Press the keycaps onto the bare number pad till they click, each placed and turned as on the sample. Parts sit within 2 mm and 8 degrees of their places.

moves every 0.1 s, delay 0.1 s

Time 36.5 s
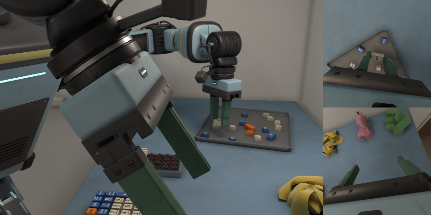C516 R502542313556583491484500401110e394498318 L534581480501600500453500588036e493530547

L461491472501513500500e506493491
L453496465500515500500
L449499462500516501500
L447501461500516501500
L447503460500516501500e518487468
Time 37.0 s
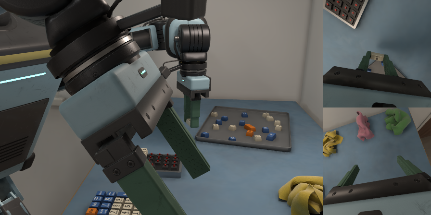C516 R502542313556583491484500401110e394498318 L511577463501600501477499597036e497526541

L447504461499517501500
L449506462499516500500
L453508465500515501500
L462508471500512501500
L472507479499508501500e508496468
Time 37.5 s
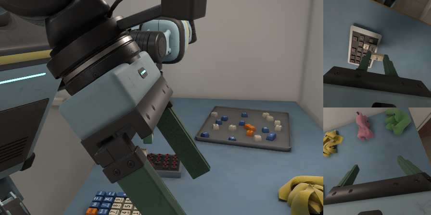C516 R502542313556583491484500401110e394498318 L485580443501600501506499600036e507520519

L484505488499505501500e503496480
L493503494
hold
hold
hold
hold
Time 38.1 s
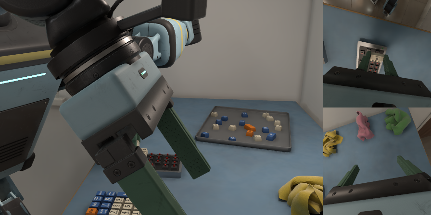C516 R502542313556583491484500401110e394498318 L478582439500600500512500599036e510519509

hold
L500501501
L500502501
L501503501
L501504501500500499500
L500506500
L499507500
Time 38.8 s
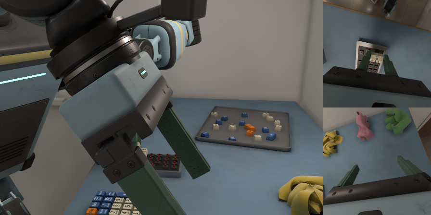C516 R502542313556583491484500401110e394498318 L479584439501600500512500599036e510520510

L500506500
L500505500
L500503500
L500502500
hold
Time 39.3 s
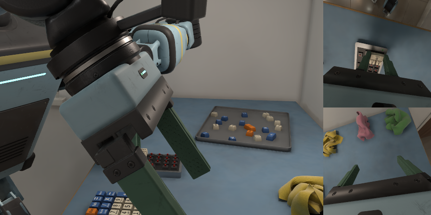C516 R502542313556583491484500401110e394498318 L479586439501600500512500599036e510521509

hold
hold
L500500500500500500515
L500500500500500500505
hold
hold
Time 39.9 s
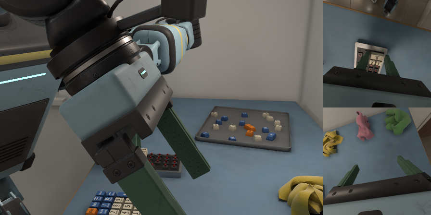C516 R502542313556583491484500401110e394498318 L479587439501600500512500599041e510521509

L500498500
L500495500
L500493500
L500493500
L500494500
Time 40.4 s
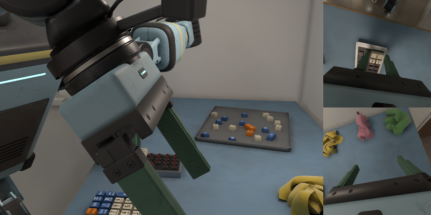C516 R502542313556583491484500401110e394498318 L479585439501600500512500599041e510521509

hold
hold
hold
L500500500500500500460
hold
hold
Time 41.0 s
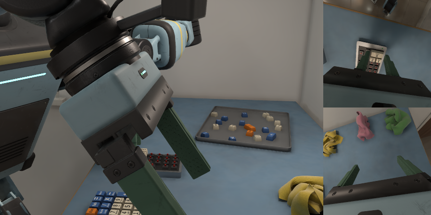C516 R502542313556583491484500401110e394498318 L479583439501600500512500599036e510520509

hold
hold
hold
L500501500
L500502500
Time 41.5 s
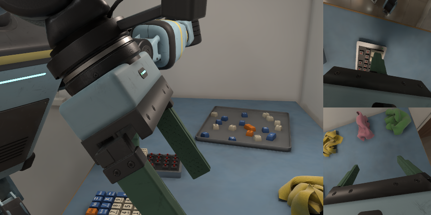C516 R502542313556583491484500401110e394498318 L479583439501600500512500599000e510520509

L500503500
L500504500
L500505500
L500504500
L500504500
hold
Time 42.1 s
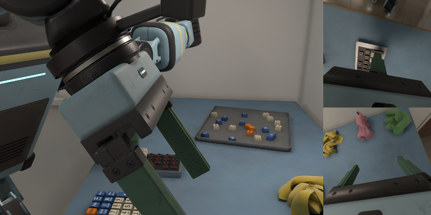C516 R502542313556583491484500401110e394498318 L479585439501600500512500599000e510521509

hold
L501501500
L502496502500498501500
L506488508500493500500
L511482516500486500523
L519484528500477500500e487495539
L527490538500468500500
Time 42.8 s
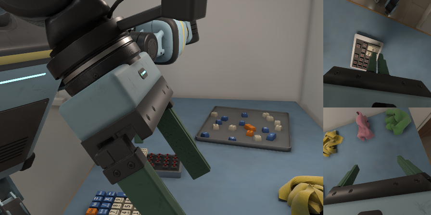C516 R502542313556583491484500401110e394498318 L482579444501600500497500600013e509520515

L533496545500461500500
L536499550500457500500
L538500553500455500500
L539500553500455500500
L538500553501455500500
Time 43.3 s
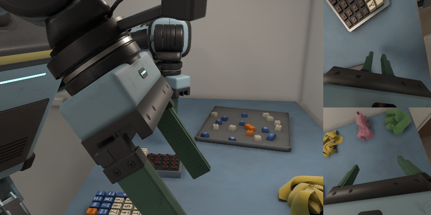C516 R502542313556583491484500401110e394498318 L501578470500600500428500570023e495527545

L539501552501455500500
L539501552501455500500
L539501553501455499500
L539503553501454499500
L539507553501455500500
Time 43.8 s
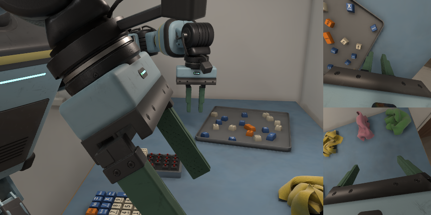C516 R502542313556583491484500401110e394498318 L521578498500600500400500493023e479536561

L538510550501457500500
Re500499500 L535513546501460500500e495506503
L528513537501468499500
L521511526501477499500
L512509515501487500500
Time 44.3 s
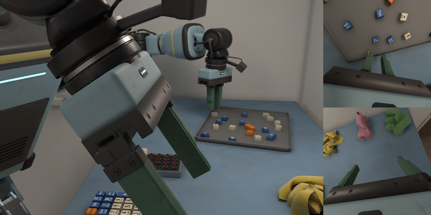C516 R502542313556583491484500401110e394498318 L538584522499600501429500430023e473539564

L507504506501494499500
L503501502
hold
L500500500
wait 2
L500501499500501500500
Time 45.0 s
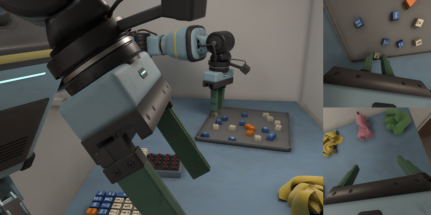C516 R502542313556583491484500401110e394498318 L541586525500600502435501424023e474539564

L501503498500502500500
L501506498500502500500
L501508499500502500500
L500508500
L500508500
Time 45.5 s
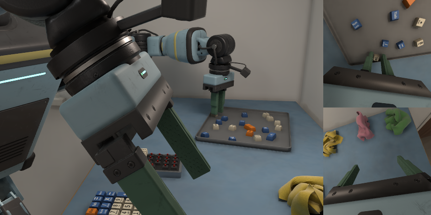C516 R502542313556583491484500401110e394498318 L541588525500600502433501426023e474538564

L500506500
L500504500
hold
hold
L500500500499500500491
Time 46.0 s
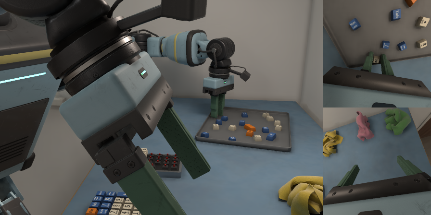C516 R502542313556583491484500401110e394498318 L541591525500600502433501426023e474539564

hold
L500500500500500500500
L500500500500500500494
hold
hold
L500495500
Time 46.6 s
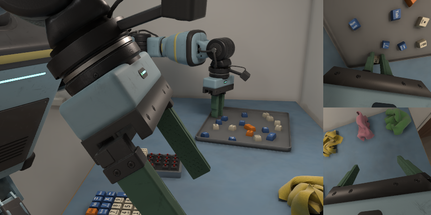C516 R502542313556583491484500401110e394498318 L541591525500600501433501426017e474539564

L500489499
L498480497500502500500
L496474494501505500500
L491476485501512500500
L486481474500520500500
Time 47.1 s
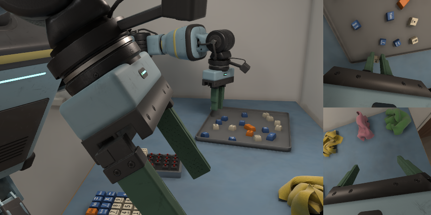C516 R502542313556583491484500401110e394498318 L540583523500600501430501428017e474538564

L480489462500529500500
L474496453500536500500
L471499448500540500500
L470500446499542501500
L470500445499542501500
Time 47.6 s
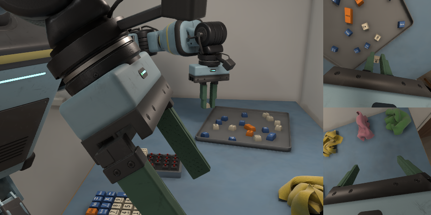C516 R502542313556583491484500401110e394498318 L530578505501600502405502469017e479535561

Re499500500 L470500445499542501500e524486478
L470500445499543500500
L470499445500543500500
L469501445500542501500
L470501445500542501500e529481457
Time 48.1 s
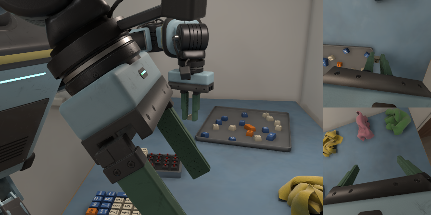C516 R502542313556583491484500401110e394498318 L512578472501600501416500554017e493528547

L470502445499542500500
L471503446499542500500
L472506449499540500500
L475508453500536500500e517494447
L480507462500528500500e511495455
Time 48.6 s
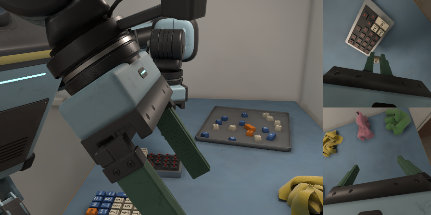C516 R502542313556583491484500401110e394498318 L496579443501600500478500598017e507521520

L486506473499520501500e506499470
L492505485499512501500
L497503494500505500500
hold
hold
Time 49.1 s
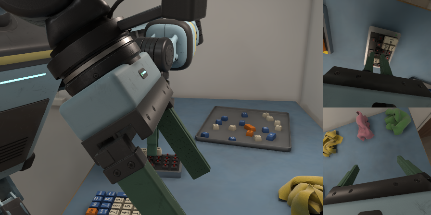C516 R502542313556583491484500401110e394498318 L489582430500600500512500599017e511520505

hold
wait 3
L500501500
L500503500
L500505500499500500500
L500506500
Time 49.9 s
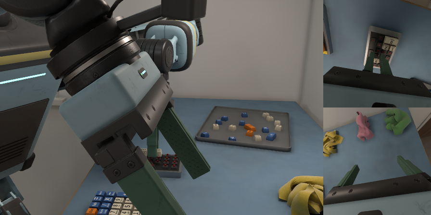C516 R502542313556583491484500401110e394498318 L490583430501600500512500599017e511520505

L500506500
L500506500
L500505500
L500503500
L500502500
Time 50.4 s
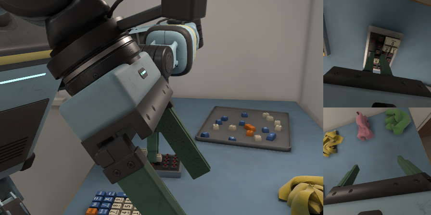C516 R502542313556583491484500401110e394498318 L490586430500600500512500599017e511522505

hold
hold
hold
L500500500500500500515
L500500500500500500505
hold
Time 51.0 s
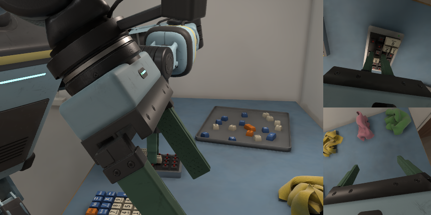C516 R502542313556583491484500401110e394498318 L490587430500600500512500599026e511522505

hold
L500498500
L500495500
L500493500
L500493500
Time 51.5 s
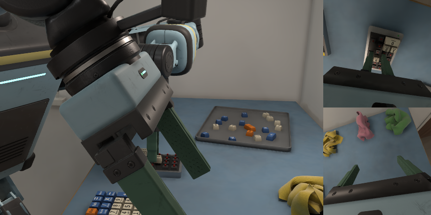C516 R502542313556583491484500401110e394498318 L489585430500600499512500599022e511522505

L502494499
L505497499
L506500499
L506501500
L504500500
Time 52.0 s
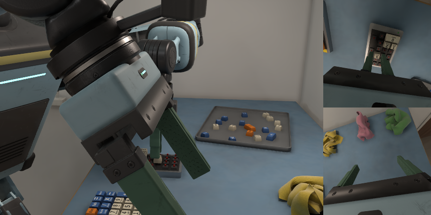C516 R502542313556583491484500401110e394498318 L491583430500600500512500599022e511521505

hold
hold
hold
L500500500500500500478
hold
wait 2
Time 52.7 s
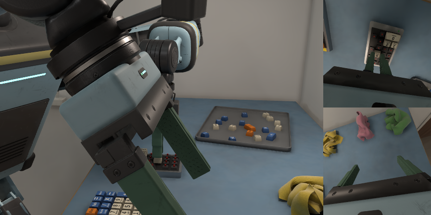C516 R502542313556583491484500401110e394498318 L492583430500600500512500599008e511521506

hold
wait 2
L500501500
L500503500
L500505500
L500505500
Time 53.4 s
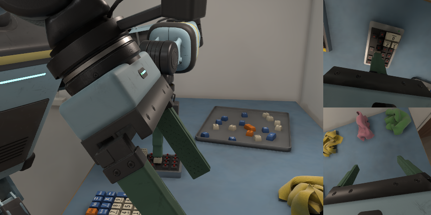C516 R502542313556583491484500401110e394498318 L492584430500600500512500599000e511522506

L500504500
hold
L500504500
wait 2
L500501500
L501497501
L506490504e497491505
L513483508500499500524e496490512
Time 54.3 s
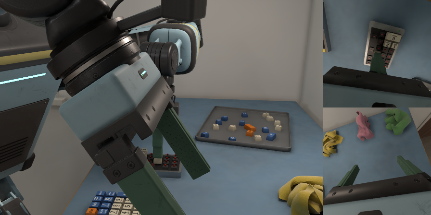C516 R502542313556583491484500401110e394498318 L492584430500600500512500599000e511522506

L522484514500498500500
L532488520500498500500
L541494526500498500500
L547498529500497500500
L550500531500497500500e492506526
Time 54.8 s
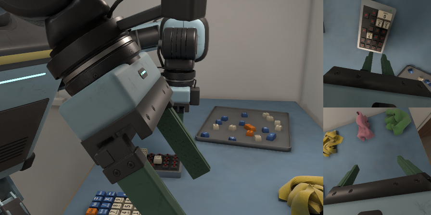C516 R502542313556583491484500401110e394498318 L506578439500600500509500600024e508521517

L551500532501497500500e492504523
L551501531500497499500e493504518
L551503531500497499500
L551505531
L550508531501498500500
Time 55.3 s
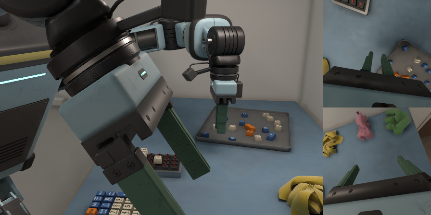C516 R502542313556583491484500401110e394498318 L534578456500600500503500600024e504524529

L547512529501497499500
L542514525500497499500
L533512520e502502496
L523510514500499499500
L513507507500499499500
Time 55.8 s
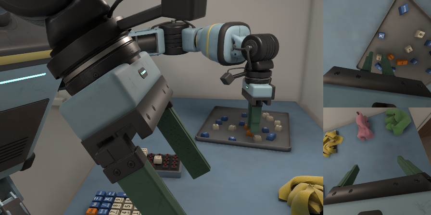C516 R502542313556583491484500401110e394498318 L557584471500600500499500600024e505528529

L505505502
L502502500
hold
L500500500
hold
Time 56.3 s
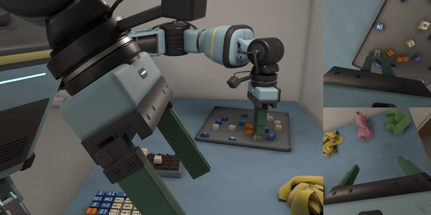C516 R502542313556583491484500401110e394498318 L560586473500600500498500600024e505528528

hold
L500501500500499500500
L499503500500498500500
L499505500500497500500
L499507500
L500508500501499500500
L500508500
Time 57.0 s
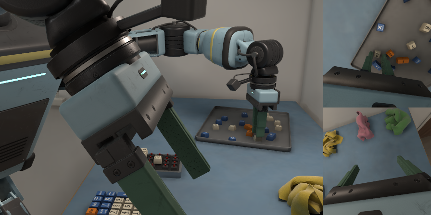C516 R502542313556583491484500401110e394498318 L560588473501600500495500600024e505529528

L500506499
L500504500
hold
hold
L500500500499500500490
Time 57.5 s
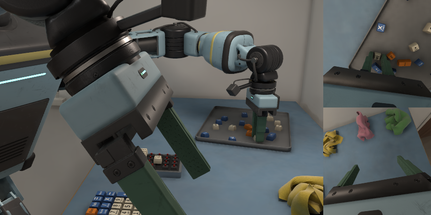C516 R502542313556583491484500401110e394498318 L560591473501600501495499600024e505530528

hold
hold
L500500500500500500494
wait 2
L500495500
L499489499
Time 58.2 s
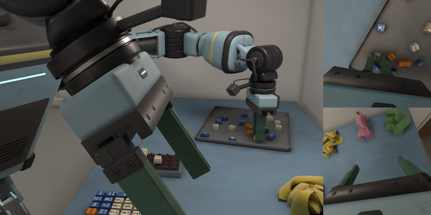C516 R502542313556583491484500401110e394498318 L560591473501600500495500600017e505530528

L497479498
L492473496
L482475490501501500500
L472482484501502500500
L460490477500503501500e497493504
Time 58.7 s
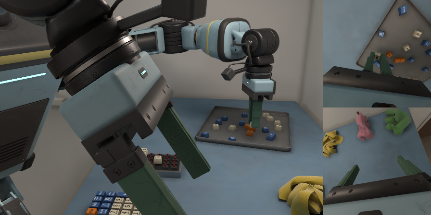C516 R502542313556583491484500401110e394498318 L555579470501600501496499600017e504527529

L451496472500503501500e498493502
L446500469500503501500
L444501468500504501500
L443501467500504501500
L444501467500504501500
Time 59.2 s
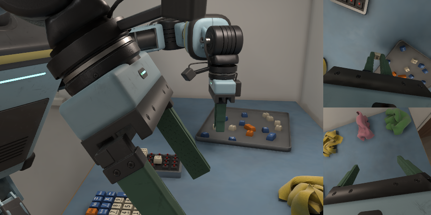C516 R502542313556583491484500401110e394498318 L527578454501600501502499600017e504524529

L444502467499504501500e507490477
L444504468499504500500e508490472
L446505469500503500500e509492466
L450507471500503501500
L461508477500503501500
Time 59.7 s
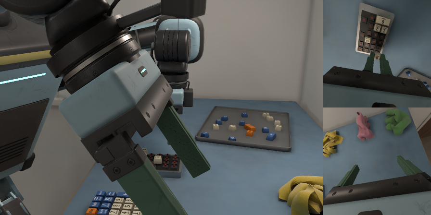C516 R502542313556583491484500401110e394498318 L498580437501600501509499600017e509520516

L472506483
L484505491
L493503496
L498502498
hold
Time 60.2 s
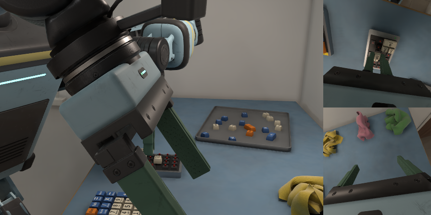C516 R502542313556583491484500401110e394499318 L487582431501600500511500599017e511520504

L500500500
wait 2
L500500500500501500500
L500501500
L500503500
L501505500
L500506500
